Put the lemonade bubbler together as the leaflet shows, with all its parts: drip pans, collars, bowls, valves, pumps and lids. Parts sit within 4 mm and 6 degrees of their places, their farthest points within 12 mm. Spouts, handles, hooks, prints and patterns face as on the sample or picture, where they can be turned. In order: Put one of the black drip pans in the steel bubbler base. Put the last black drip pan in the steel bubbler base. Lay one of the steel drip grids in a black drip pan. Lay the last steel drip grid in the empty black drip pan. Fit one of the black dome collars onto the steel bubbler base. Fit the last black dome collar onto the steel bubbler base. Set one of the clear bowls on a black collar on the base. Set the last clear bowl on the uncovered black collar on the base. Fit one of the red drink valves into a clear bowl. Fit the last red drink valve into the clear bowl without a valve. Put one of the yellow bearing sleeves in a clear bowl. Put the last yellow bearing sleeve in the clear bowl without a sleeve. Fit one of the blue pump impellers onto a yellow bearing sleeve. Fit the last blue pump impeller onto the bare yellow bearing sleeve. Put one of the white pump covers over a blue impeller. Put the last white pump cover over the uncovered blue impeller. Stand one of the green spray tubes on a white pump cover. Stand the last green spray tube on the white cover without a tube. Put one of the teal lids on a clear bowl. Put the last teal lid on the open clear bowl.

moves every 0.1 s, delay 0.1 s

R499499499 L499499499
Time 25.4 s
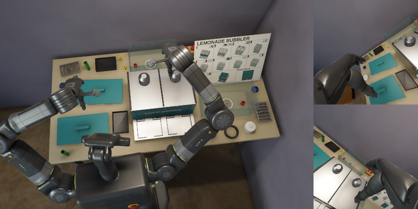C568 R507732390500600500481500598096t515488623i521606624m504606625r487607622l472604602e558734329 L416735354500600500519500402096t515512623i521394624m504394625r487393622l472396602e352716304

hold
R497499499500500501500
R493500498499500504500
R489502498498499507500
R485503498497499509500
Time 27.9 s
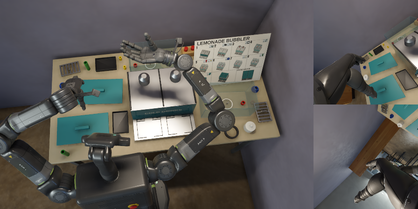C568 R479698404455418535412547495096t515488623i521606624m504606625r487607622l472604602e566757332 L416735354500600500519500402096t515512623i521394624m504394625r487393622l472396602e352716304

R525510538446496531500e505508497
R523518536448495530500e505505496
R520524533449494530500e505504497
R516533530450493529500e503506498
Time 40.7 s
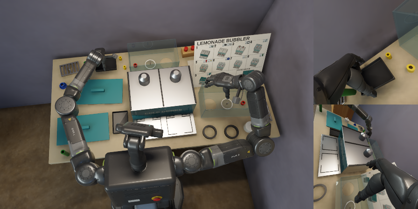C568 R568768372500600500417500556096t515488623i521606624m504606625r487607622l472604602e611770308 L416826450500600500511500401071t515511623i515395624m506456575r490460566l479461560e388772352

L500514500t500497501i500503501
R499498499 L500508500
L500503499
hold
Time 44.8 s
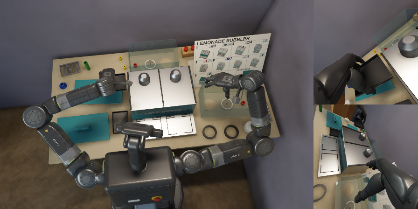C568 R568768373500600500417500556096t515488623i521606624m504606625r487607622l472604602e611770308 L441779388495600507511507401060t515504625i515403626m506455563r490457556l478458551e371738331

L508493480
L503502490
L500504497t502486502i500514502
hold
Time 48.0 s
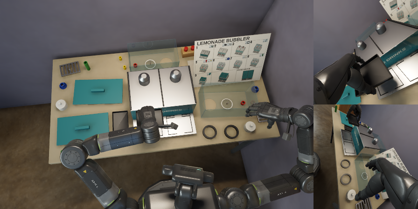C568 R615768337499600500422499562082t515498624i521595626m504596625r488596622l472597606e654770269 L486783342494600507511507401060t516504625i515403626m506455563r490457556l478458551e415739293

R530528524502518501500t500512500i500489500m500488500r500488500l501495503 L498546499e497520509
R530529525502519501500t500512500i500489500m500488500r500488500l501490503 L498548499e497520509
R531529525502520501500t500512500i500489500m500488500r500488500l500485502e502502493 L498549498500501500500e498523509
R530529526502520501500t500511500i500488500m500488500r500488500l500485501e502501490 L498547498e499525509
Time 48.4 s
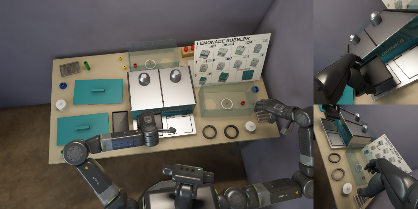C568 R628781348498600502441497581053t515513624i521580626m504581625r488581622l473585609e655772263 L486804342494600506511507401060t516504625i515403626m506455563r490457556l478458551e414748297

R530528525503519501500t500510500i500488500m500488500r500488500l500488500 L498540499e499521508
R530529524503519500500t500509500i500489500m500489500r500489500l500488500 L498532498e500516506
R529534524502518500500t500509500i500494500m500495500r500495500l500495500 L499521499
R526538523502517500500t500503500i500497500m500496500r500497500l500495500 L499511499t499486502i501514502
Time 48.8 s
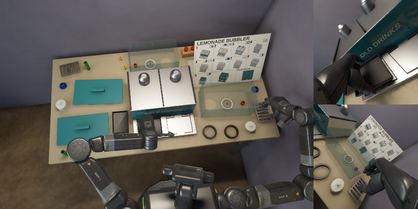C568 R641795359498600506466494594027t515525625i521567626m504567625r488567622l472570609e655772261 L485818342494600506510507401060t516504625i515403626m506455563r490457556l478458551e414755300

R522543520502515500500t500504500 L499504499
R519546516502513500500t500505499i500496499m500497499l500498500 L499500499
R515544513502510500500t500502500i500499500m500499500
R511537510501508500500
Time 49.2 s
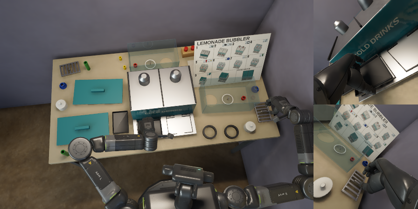C568 R650814366499600508484492598020t515529624i521564625m504564625r488566622l472568609e655773261 L485820342494600506511507401060t515504625i516403626m506455563r490457556l478458551e414756300

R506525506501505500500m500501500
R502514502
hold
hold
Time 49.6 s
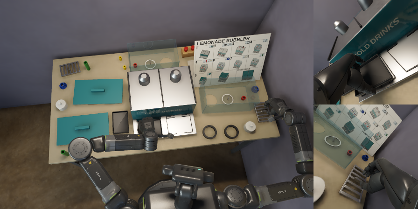C568 R652821368499600509488491599022t515528625i521565626m504565625r488566622l472568609e655773262 L485819342494600506511507401060t515504625i516403626m506455563r490457556l478458551e414756300

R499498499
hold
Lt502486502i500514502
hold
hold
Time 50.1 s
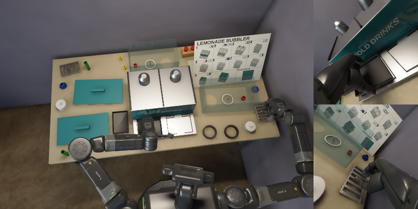C568 R652821368499600509488491599022t515528625i521565626m504565625r488566622l472568609e655773262 L485819342494600506511507401060t516504625i515403626m506455563r490457556l478458551e414756300

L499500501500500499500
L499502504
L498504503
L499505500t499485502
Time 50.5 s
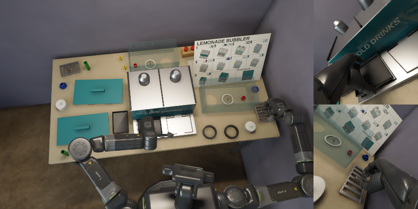C568 R652821368499600509488491599022t515528625i521565626m504565625r488566622l472568609e655773262 L485821343495600506511507401060t516504625i515403626m506455563r490457556l478458551e413757300

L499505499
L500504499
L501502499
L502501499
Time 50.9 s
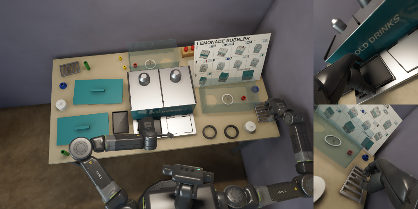C568 R652821368499600509488491599022t515528625i521565626m504565625r488566622l472568609e655773262 L485823343495600506511507401060t515504625i515403626m506455563r490457556l478458551e414758301

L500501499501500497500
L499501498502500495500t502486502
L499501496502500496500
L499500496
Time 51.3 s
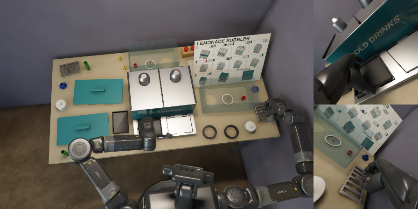C568 R652821368499600509488491599022t515528625i521565626m504565625r488566622l472568609e655773262 L486824343500600508511508401060t515504625i515403626m506455563r490457556l478458551e412760299

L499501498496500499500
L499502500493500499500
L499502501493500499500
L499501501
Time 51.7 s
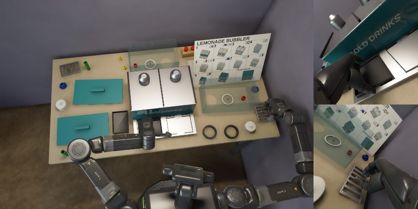C568 R652821368499600509488491599022t515528625i521565626m504565625r488566622l472568609e655773262 L485825343501600501511501401060t515503625i515403626m506455563r490457556l478458551e411761299

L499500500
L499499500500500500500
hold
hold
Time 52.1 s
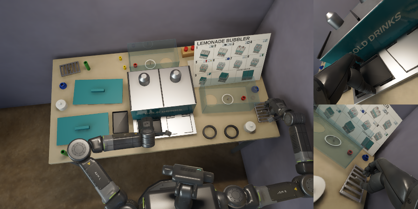C568 R652821368499600509488491599022t515528625i521565626m504565625r488566622l472568609e655773262 L485825343501600500511500401060t515504625i515403626m506455563r490457556l478458551e411761299

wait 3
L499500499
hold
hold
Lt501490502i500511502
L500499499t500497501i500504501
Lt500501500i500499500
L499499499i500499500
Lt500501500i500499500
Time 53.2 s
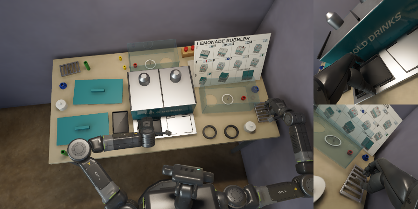C568 R652821368499600509488491599022t515528625i521565626m504565625r488566622l472568609e655773262 L485825343501600500511500401064t515507625i515400625m506455563r490457556l478458551e412761299

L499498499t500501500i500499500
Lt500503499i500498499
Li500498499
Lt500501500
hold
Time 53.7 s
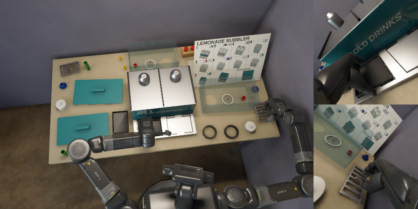C568 R652821368499600509488491599022t515528625i521565626m504565625r488566622l472568609e655773262 L485824343501600500511500401066t515509624i515401626m506455563r490457556l478458551e411761299

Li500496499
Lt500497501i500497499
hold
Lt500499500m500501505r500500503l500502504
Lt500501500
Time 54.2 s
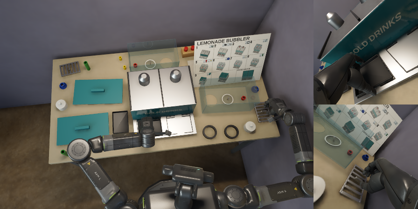C568 R652821368499600509488491599022t515528625i521565626m504565625r488566622l472568609e655773262 L485824343501600500511500401065t515506625i515398625m506455564r490457557l478459552e411761299

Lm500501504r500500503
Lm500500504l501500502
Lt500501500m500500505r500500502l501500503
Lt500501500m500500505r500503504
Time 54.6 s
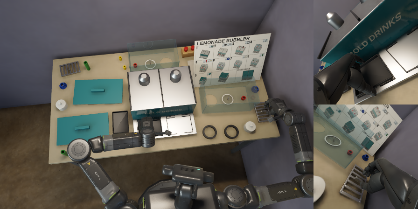C568 R652821368499600509488491599022t515528625i521565626m504565625r488566622l472568609e655773262 L485824343501600500511500401066t515508624i515398625m506456571r490458561l479460557e411761299

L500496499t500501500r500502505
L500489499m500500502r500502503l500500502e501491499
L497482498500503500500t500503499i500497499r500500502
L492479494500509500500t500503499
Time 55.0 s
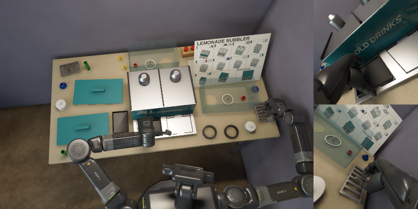C568 R652821368499600509488491599022t515528625i521565626m504565625r488566622l472568609e655773262 L485821343501600500510500400068t515509624i515397624m506456574r490460565l478461559e411758298

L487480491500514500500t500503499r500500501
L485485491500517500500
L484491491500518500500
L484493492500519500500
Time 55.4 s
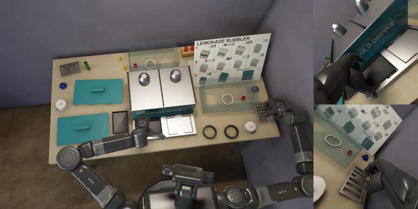C568 R652821368499600509488491599022t515528625i521565626m504565625r488566622l472568609e655773262 L479815340500600500487500401072t515512623i515395624m506456574r490460566l478460559e401757288

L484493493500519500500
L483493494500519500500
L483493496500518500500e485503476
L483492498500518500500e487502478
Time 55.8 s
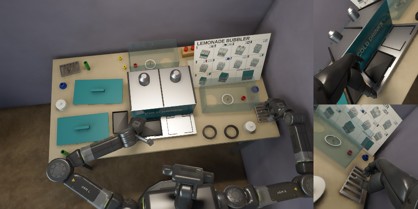C568 R652821368499600509488491599022t515528625i521565626m504565625r488566622l472568609e655773262 L473812338500600500461500408072t515512623i515395624m506456574r490460566l478460559e393759277

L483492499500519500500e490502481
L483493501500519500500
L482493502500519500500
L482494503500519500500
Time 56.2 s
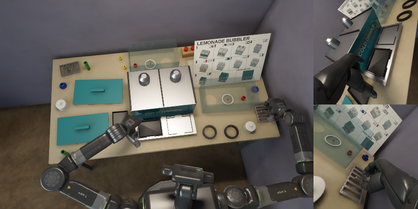C568 R652821368499600509488491599022t515528625i521565626m504565625r488566622l472568609e655773262 L466809338500600499437499422072t515512623i515395624m506456574r490460566l478460559e389761270

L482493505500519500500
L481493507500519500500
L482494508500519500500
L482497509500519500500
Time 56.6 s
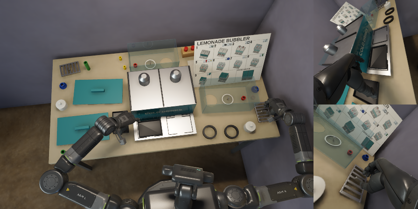C568 R652821368499600509488491599022t515528625i521565626m504565625r488566622l472568609e655773262 L457807342500600499417500445072t515512623i515395624m506456574r490460566l478460559e389763269

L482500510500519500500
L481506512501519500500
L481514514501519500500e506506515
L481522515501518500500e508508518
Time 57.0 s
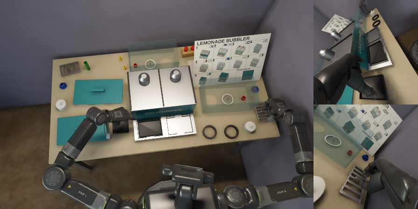C568 R652821368499600509488491599022t515528625i521565626m504565625r488566622l472568609e655774262 L451810347500600500406500466072t515512623i515395624m506456574r490460566l478460559e390766274

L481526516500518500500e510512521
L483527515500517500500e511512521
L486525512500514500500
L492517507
